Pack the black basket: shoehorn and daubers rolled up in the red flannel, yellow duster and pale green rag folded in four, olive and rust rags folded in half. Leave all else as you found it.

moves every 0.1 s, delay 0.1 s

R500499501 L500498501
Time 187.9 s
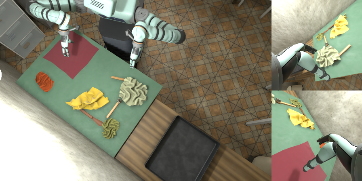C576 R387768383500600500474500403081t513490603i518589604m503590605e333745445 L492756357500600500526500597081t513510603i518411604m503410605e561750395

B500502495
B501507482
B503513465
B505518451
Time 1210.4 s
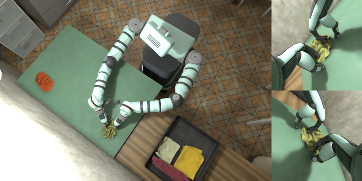C576 R444810271501600498524498403027t512519605i518559606m504559605e452778365 L464810267499600499560502580028t513481604i518441606m503440606e554757295

Ri500501500 Lm500500499
Li500500499
hold
Ri500501500
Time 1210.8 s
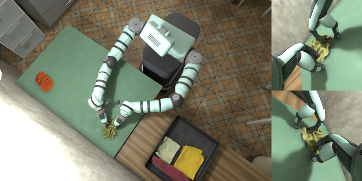C576 R444810271501600498524498403027t512519605i518559605m504559605e453778365 L464810267499600499560502580028t513481604i518440605m503440605e554758296

Rt500504500i500497500m500498500 Lt500498500i500502500m500502500
R501501502t500506500i500495500m500495500 L501500500t500496500i500503500m500504500
R501501501 L500500499t500495500
R501501501t500505500i500494500m500495500 L500500499i500504500m500504500
R502501501t500505500i500494500m500495500 L500500499t500496500m500504500
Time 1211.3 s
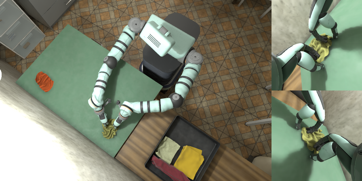C576 R444810271501600498524497403019t512524605i518556606m504555605e453778364 L464810266499600499560502580022t513477604i518442605m503444605e553758296

R502501501t500505500i500494500m500495500 L499500499t500496500i500503500m500504500
R501501501t500505500i500493500m500495500 Li500503500m500504500
R501502501t500505500i500497499m500495500 L500500500t500496500i500503500m500504500
R502502501t500505500m500495500 L499500499t499496500m500504500
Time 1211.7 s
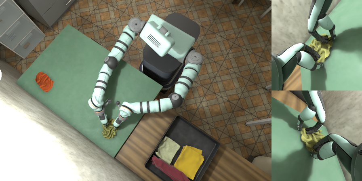C576 R444810270501600498524497403008t513530605i518552606m504549605e455776363 L464810266499600499560502580014t513474604i518446605m503448605e553758296

R502502501t500506500m500495500 L499500499t499496500i500503500m500505500
R501501501t500506500m500495500 L500500499t500496500i500503501m500505500
R501501501t500506500m500495500 L500500499t500495500m500505500
Rt500507499i500501501m500495500 Lt500495500i500503500m500505500
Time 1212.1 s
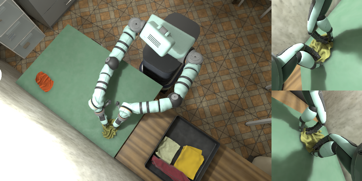C576 R444810269501600498524498403000t513535605i518550605m504544606e457774361 L463810265499600499560502580005t513469605i518450605m503453605e552759296

R502501502m500494500 L500501500t500495500i500505500m500505500
Rt501517494i499492498m500494497 Lt500495500i500505500m500505500
Rt503530486i499483493m501490494 Lt500494500i500505500m500506500
R501502504t505538478i499477489m501487492 Lt500492499i500507499
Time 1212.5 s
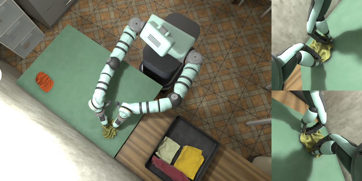C576 R445810268500600498524498403000t514538605i517549605m503541606e458774361 L463810265499600499560502580000t513467606i518453606m503457606e552759296

Lt500496499i500507499m501502499
Li499508498
Lt500492498i499504499m501504498
Lt501476492i498512495m501509496
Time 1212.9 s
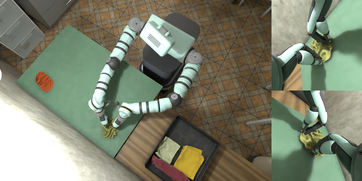C576 R445810268501600498524498403000t515542604i517548605m504539605e458774361 L463810265499600498560502580000t513468606i518456606m504458606e552759296

Lt504464483i498519490m501513493
R501501503 Lt505458477i497524486m501515491
R501500503 L500501501
R501499503t503532480 L501499500
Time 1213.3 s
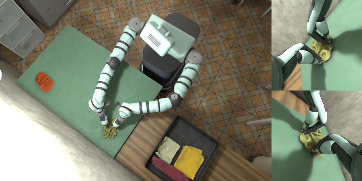C576 R445810268501600498524498403000t515542604i517549605m504538604e458774361 L463810265499600499560502580000t513464606i518455606m503459606e552759296

R501498503
L501498501
R502497504 L501497501
R502496504 L501496501
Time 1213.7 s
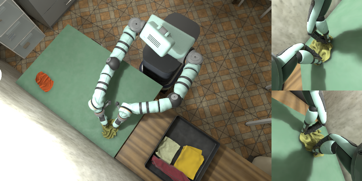C576 R444810268501600498524498403000t515542604i517549606m504537604e458773361 L463810265499600499560501580000t513464605i518454606m503460606e552758296

hold
R502496505 L502496501t505461478
R502491508500501500500 L504492502
R502487511500503500500 L506487503500501500500
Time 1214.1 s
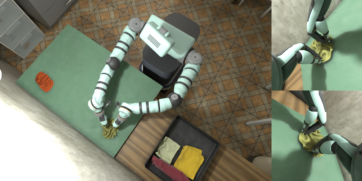C576 R444808268500600498524498403000t515542604i517549606m504537604e457774362 L463808265499600499560502580000t513464605i519454606m503460606e553757296

R501485512500503500500 L506485504500502500500
R500485511500503500500 L506485504500502500500
R501485510500503500500 L506485504e503492501
R501488509500502500500 L506487503500501500500
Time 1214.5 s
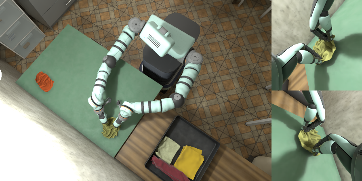C576 R444802272500600498519498402000t516543604i517549606m504537604e450776366 L465802266499600499562502578000t513464605i519454606m503460606e556753295

R500492506 L504492502
R501497503500501499500
hold
R501499501500500500500m500497498
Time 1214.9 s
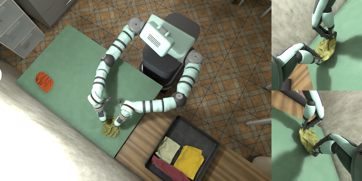C576 R444800274500600498517498401000t516544604i517550606m504531600e449776367 L466800266499600499563502578000t513464605i519454606m503460606e557752295

hold
hold
hold
hold
hold
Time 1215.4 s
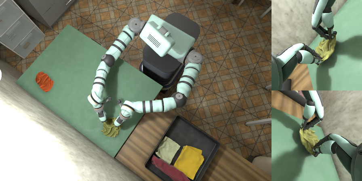C576 R444800273500600498517498401000t516545603i517551606m504531600e449775367 L466800266499600499563502578000t513464605i519454606m503460606e557752295

R501499501
hold
L501499501
hold
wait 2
